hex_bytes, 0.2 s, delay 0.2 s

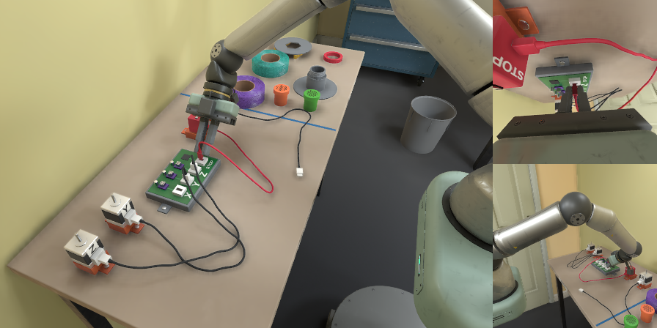R -106 524 585, -27 71 -65, 92 0 -38, 10. Camera 578, 0 70 71, 100 1 0

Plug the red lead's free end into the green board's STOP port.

829820823800800800FFF
